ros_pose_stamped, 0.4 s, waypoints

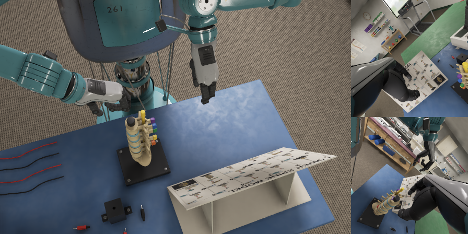R 453 -131 377, 1 6 -100, 18 98 6, 32, tips 15 15 124, 15 79 126, 6 44 74. L 474 86 385, 0 -2 -100, -100 1 0, 23, tips 15 -21 125, 15 -73 125, 6 -43 74. Base. Camera 921 -142 1151, -45 17 -87, 32 95 1
right_pose: {position: {x: 0.4535, y: -0.1309, z: 0.3770}, orientation: {x: 0.090, y: 0.996, z: 0.028, w: 0.002}}
right_gripper: {position: 0.0319}
right_thumb: {thumb_x: 0.0153, thumb_y: 0.0146, thumb_z: 0.1244}
right_index: {index_x: 0.0154, index_y: 0.0789, index_z: 0.1256}
right_middle: {middle_x: 0.0065, middle_y: 0.0441, middle_z: 0.0741}
left_pose: {position: {x: 0.4735, y: 0.0863, z: 0.3850}, orientation: {x: 0.705, y: -0.709, z: 0.008, w: 0.005}}
left_gripper: {position: 0.0229}
left_thumb: {thumb_x: 0.0150, thumb_y: -0.0205, thumb_z: 0.1245}
left_index: {index_x: 0.0154, index_y: -0.0734, index_z: 0.1249}
left_middle: {middle_x: 0.0062, middle_y: -0.0433, middle_z: 0.0741}
base: {forward: 0.0000, left: 0.0000, turn_left: 0.000}

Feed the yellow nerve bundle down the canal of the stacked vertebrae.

right_pose: {position: {x: 0.4541, y: -0.1417, z: 0.3810}, orientation: {x: 0.090, y: 0.995, z: 0.032, w: 0.000}}
right_gripper: {position: 0.0321}
right_thumb: {thumb_x: 0.0154, thumb_y: 0.0144, thumb_z: 0.1244}
right_index: {index_x: 0.0154, index_y: 0.0788, index_z: 0.1256}
left_pose: {position: {x: 0.4728, y: 0.0865, z: 0.3850}, orientation: {x: 0.705, y: -0.709, z: 0.008, w: 0.005}}
left_gripper: {position: 0.0234}
left_thumb: {thumb_x: 0.0157, thumb_y: -0.0201, thumb_z: 0.1246}
left_index: {index_x: 0.0153, index_y: -0.0733, index_z: 0.1249}
left_middle: {middle_x: 0.0062, middle_y: -0.0433, middle_z: 0.0742}
base: {forward: -0.0004, left: -0.0001, turn_left: 0.000}
